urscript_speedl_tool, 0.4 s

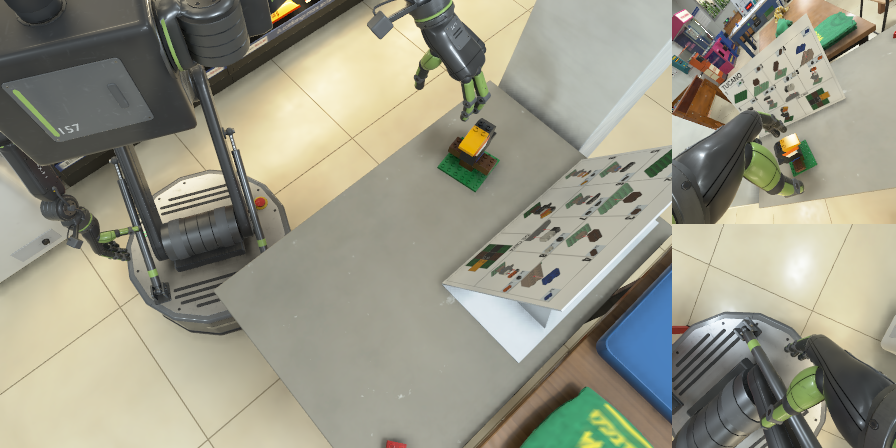R -597 1244 491, 75 63 21, -51 74 -44, 96, tips 15 -12 123, 21 106 124, 4 106 125, -13 107 122, -28 104 102. L 171 646 516, 0 100 0, -79 0 61, 79, tips 15 0 124, 24 -94 126, 6 -94 125, -10 -40 66, -22 -40 58. Base. Camera 1624, -1 92 40, 100 2 0

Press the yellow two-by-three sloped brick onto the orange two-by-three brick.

speedl(in_tool([0.000, 0.000, 0.000, 0.00, 0.00, 0.00]), a=5) # right
rq_move(0) # right
set_thumb([0.000, 0.000, 0.000]) # right
set_index([0.000, 0.000, 0.000]) # right
set_middle([0.000, 0.000, 0.000]) # right
set_ring([0.000, 0.000, 0.000]) # right
set_little([0.000, 0.000, 0.000]) # right
speedl(in_tool([0.083, 0.154, 0.013, 0.00, 0.00, 0.00]), a=5) # left
rq_move(44) # left
set_thumb([0.000, 0.000, 0.000]) # left
set_index([0.000, 0.000, 0.000]) # left
set_middle([0.000, 0.000, 0.000]) # left
set_ring([0.000, 0.000, 0.000]) # left
set_little([0.000, 0.003, 0.003]) # left
set_base([0.000, 0.000, 0.000])
